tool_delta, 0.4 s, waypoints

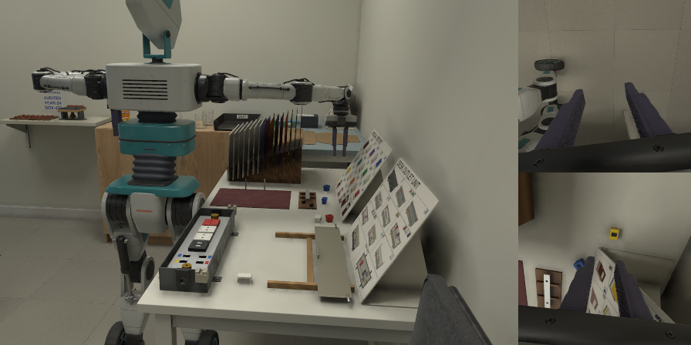R 352 433 1924, -2 99 -17, 100 1 -7, 30. L -663 385 2128, 0 100 0, -4 0 100, 60. Base. Camera 579, 0 26 97, 100 -1 0

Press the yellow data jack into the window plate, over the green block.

R531516584499500500500 L500500500
